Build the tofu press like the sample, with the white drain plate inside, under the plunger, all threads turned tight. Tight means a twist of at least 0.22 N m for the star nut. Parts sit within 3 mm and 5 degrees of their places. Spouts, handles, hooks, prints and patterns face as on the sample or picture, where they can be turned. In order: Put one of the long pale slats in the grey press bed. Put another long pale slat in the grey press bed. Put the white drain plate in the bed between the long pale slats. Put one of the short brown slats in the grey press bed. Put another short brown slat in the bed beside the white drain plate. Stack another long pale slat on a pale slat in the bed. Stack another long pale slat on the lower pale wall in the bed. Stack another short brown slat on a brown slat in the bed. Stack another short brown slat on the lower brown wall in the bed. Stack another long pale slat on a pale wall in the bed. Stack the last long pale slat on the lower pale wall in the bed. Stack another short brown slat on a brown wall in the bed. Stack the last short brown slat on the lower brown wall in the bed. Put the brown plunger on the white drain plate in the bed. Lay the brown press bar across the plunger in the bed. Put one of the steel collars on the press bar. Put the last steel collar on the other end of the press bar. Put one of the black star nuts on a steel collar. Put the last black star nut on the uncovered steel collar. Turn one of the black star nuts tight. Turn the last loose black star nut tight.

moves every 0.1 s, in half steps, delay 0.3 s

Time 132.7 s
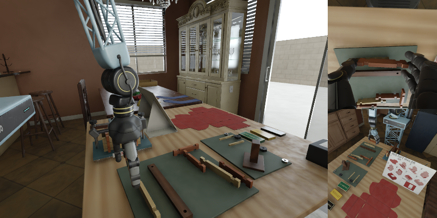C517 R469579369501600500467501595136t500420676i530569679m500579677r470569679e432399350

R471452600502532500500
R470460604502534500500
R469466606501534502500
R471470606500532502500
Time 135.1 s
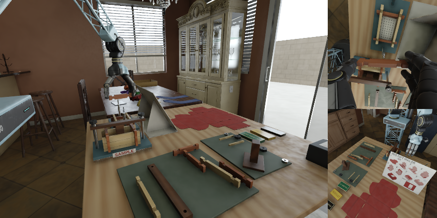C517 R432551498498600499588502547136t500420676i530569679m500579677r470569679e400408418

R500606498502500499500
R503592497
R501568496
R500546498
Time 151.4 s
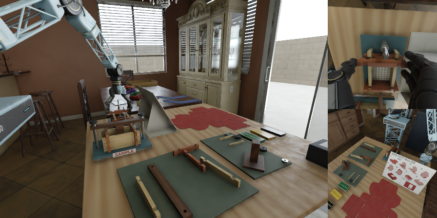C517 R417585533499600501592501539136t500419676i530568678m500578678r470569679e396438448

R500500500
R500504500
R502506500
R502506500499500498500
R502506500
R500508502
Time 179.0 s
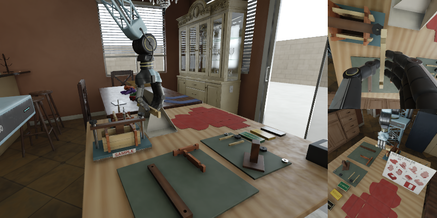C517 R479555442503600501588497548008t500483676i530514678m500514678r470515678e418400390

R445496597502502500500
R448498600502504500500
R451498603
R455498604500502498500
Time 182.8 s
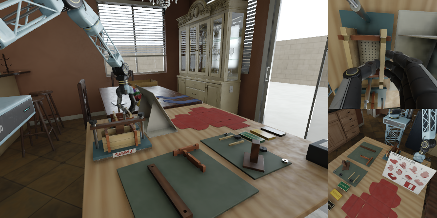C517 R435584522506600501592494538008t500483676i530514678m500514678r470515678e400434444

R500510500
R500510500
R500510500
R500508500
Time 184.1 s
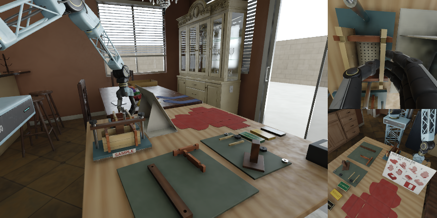C517 R435587523506600501592494538008t500483676i530514678m500514678r470514678e400436445

R499502498t500502500i500499500m500499500r500499500
Rt500499500i500501500m500501500r500501500
R500498500
R500498500t500499500i500501500m500501500r500501500
R500492500t500499500i500501500m500501500r500501500
R499476498t500496500i500504500m500503500r500503500
R498456493t500492500i500508500m500507500r500507500
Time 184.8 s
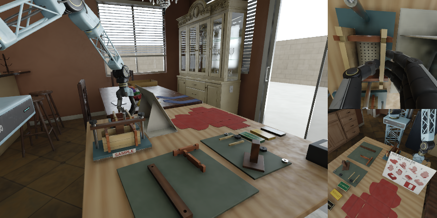C517 R435587523506600501592494538011t500482676i530515679m500515678r470515678e400436445

R491436479t500490499i500510499m500510500r500510500
R485424461t500489499i500511499m500512500r500512500
R478420439t500489499i500512499m500513500r500513500
R477424420500500502500t500488500i500512500m500513500r500513500
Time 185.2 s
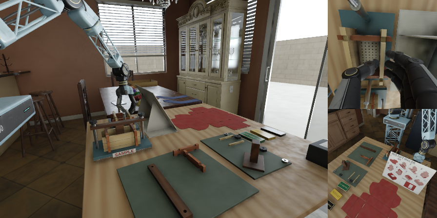C517 R434582522506600501592494538019t500477677i530520679m500519678r470519678e399430441

R479436404t500488500i500512500m500512500r500512500
R485448397t500488500i500512500m500512500r500512500
R490460390497498503500t500487500i500512500m500512500r500512500
R497466388t500487500i500512500m500512500r500512500
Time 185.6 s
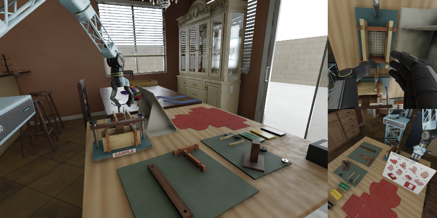C517 R430568511506600502592494538043t500466676i530532678m500532678r470532678e395418432

R506474386t500487500i500512500m500512500r500512500
R513480384t500487500i500512500m500512500r500512500
R522488386t500487500i500512500m500512500r500512500
R536492389498498501500t500487500i500512500m500512500r500512500
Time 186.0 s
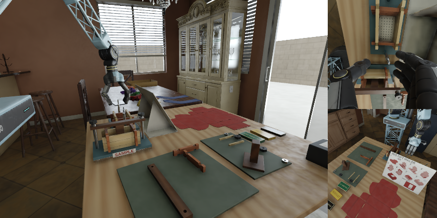C517 R428558486504600502592495539074t500451676i530547678m500548678r470548678e393401412

R549498395t500487500i500512500m500512500r500512500
R562502400497500503500t500487500i500512500m500512500r500512500
R572506409t500486500i500512500m500512500r500512500
R584508420498500501500t500488500i500512500m500512500r500512500
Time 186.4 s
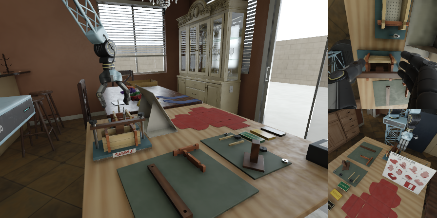C517 R434555464504600502592496540102t500437676i530561678m500562678r470562678e395394399

R592512430t500488500i500512500m500512500r500512500
R600512439498498500500t500488500i500511500m500511500r500511500
R604512446t500490500i500509500m500509500r500508500
R606510455
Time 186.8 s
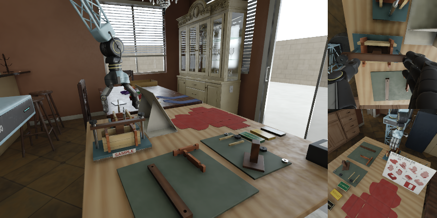C517 R449556446502600501592497540131t500423676i530576678m500576679r470577679e404394392

R609510461500500502500
R612514466
R615516471
R611520476500498500500
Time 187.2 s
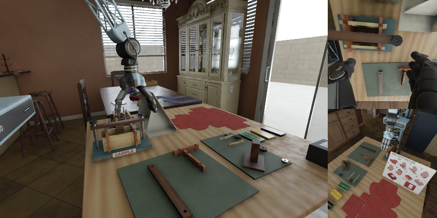C517 R470559435502600500591498541152t500412676i530587678m500587678r470587678e416398389

R611524478
R611532478
R608540482
R601550484
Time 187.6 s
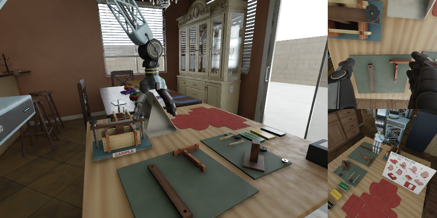C517 R493562430500600500591500542152t500411676i530587678m500588678r470587679e431407388

R590566486498498500500
R575580488
R549588494
R523586498
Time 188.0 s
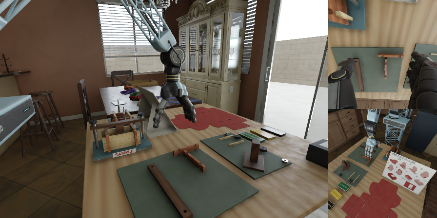C517 R515571426500600500591500542152t500411676i530587678m500588678r470587679e447420388

R506568500
R500548502
R498524501
hold
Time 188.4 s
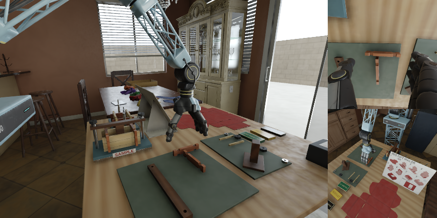C517 R524589424499600499590501543152t500411676i530587678m500588678r470587679e457433391

hold
hold
R500514500
R500526502502500500500
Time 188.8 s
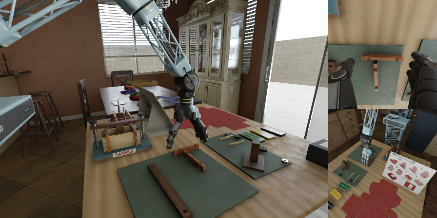C517 R524593425500600499590500543152t500411676i530587678m500588678r470587679e457434392

R498536501
R500532500
R498528500
R500520500
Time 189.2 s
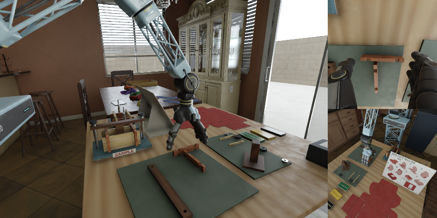C517 R524596425500600500590500543152t500411676i530587678m500588678r470587679e459436392

R500510500
hold
hold
hold
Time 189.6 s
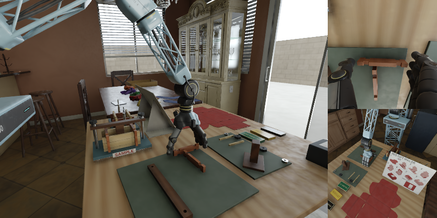C517 R523602425500600500590500543152t500411676i530587678m500588678r470587679e461440393

R500500500t500503500i500497500m500497500r500498500
Rt500507500i500493500m500494500r500494500
Rt500510500i500490500m500491500r500491500
Rt500510499i500489499m500490499r500490499
Rt500508499i500496499m500490499r500491499
Rt500495500i500496500m500502500r500497500
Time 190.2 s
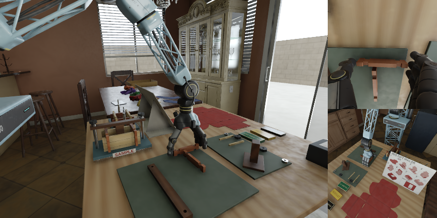C517 R523602425500600500590500543141t500417677i530580678m500581679r470581679e461440393

Rt500496500i500499500m500499501
Rt500501502i500497501m500496502r500500501
Rt500508502i500495501m500492501r500496500
Rt500509502i500495501m500493501
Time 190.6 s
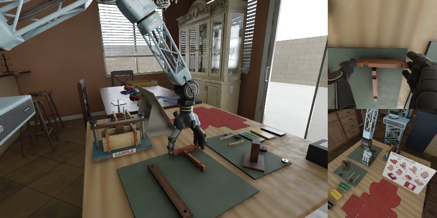C517 R523602425500600500590500543141t500416676i530574678m500580678r470574678e461440393

Rr500496500
Rt500507501i500497500m500492501r500498500
Rm500490501r500498500
Rt500507501i500498500
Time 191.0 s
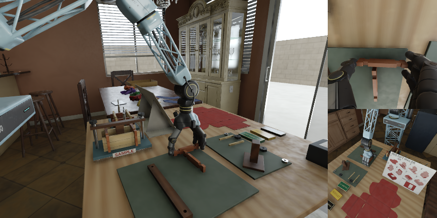C517 R523602425500600500590500543136t500419677i530569679m500579678r470571679e461440393

Rm500489502r500498500
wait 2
R498484500
R496464499
R488438497
R479420495
R460410496
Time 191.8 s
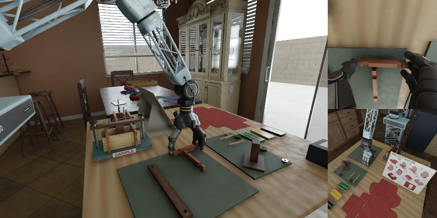C517 R523601425500600500590500543136t500420676i530567679m500579677r470568678e460438392

R439408497
R423414501
R414424507
R405434515
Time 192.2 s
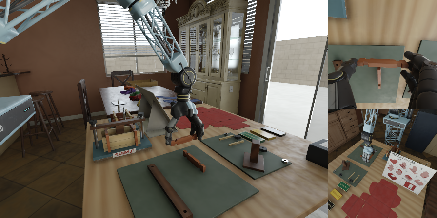C517 R517584424500600501590499543136t500420676i530567679m500579677r470568678e450423389

R400444520500502502500
R398450530
R398458538
R401464547
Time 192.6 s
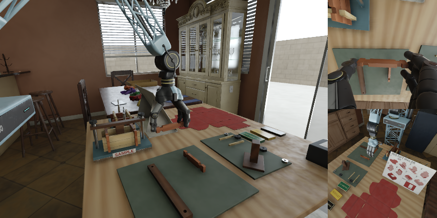C517 R500569426501600501590499543136t500420676i530567679m500579677r470568678e434408388

R403468556
R408474563499502504500
R412478573
R418482580
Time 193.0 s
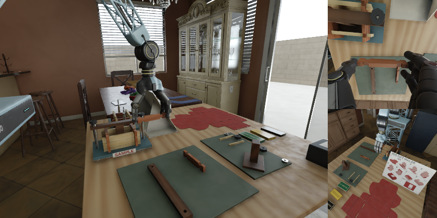C517 R479561434501600501591499542136t500420676i530567679m500579677r470568679e419400390

R421482585
R428484589
R433486593
R437488595
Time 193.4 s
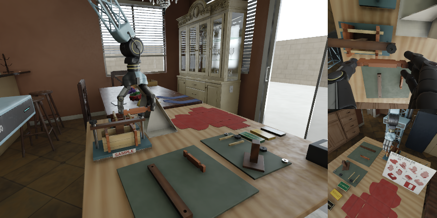C517 R461556449499600500591500541136t500420676i530567679m500579677r470568678e409398395

R440490600500502500500t500505501i500499500m500488502
R444496601
R447504602
R450516601
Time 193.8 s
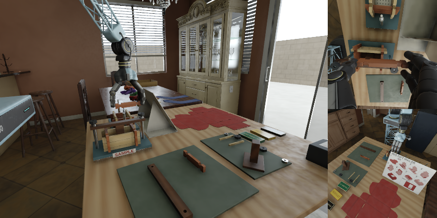C517 R449554466499600500591501541136t500420676i530567679m500579677r470568679e404399401

R452526599502500500500
R459550591
R467570574502502500500
R480584547
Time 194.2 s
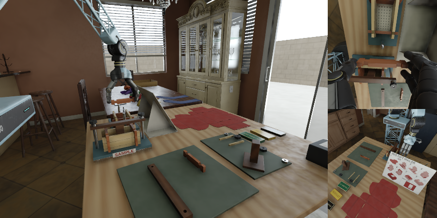C517 R438554487499600499592501540136t500419676i530566679m500578677r470568678e400404413

R491584520
R499570504
R502548499
R500524498
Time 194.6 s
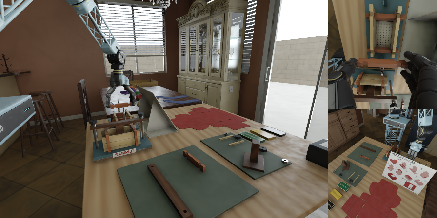C517 R430570502499600499592501539136t500419676i530566679m500578677r470568678e401418429

hold
hold
hold
R500502500
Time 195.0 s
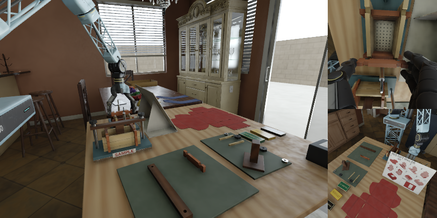C517 R430578503499600500592501539136t500419676i530566679m500578677r470568678e402421432

R502504500
R502506500
R502506500502500500500
R500508498
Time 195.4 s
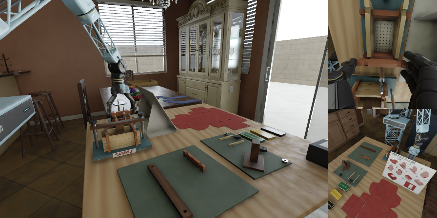C517 R430579503499600500592501539136t500419676i530566679m500578677r470568678e402421432

R500508498
R500510500
R500510500
R500510500
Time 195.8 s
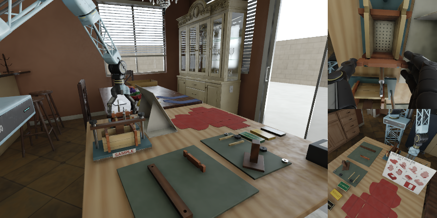C517 R431580503499600501592501539136t500419676i530566679m500578677r470568678e403422433

R500508500
R500508500
R500508498
R500510498
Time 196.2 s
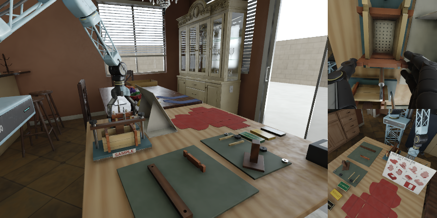C517 R431582503499600501592501539136t500419676i530566679m500578677r470568679e403423434

R500510500
R500508500
R500500500
hold
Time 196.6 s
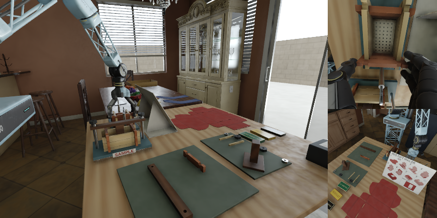C517 R431584503499600501592501539136t500419676i530566679m500578677r470568678e404424435

hold
hold
hold
hold
Rt500506501m500491502
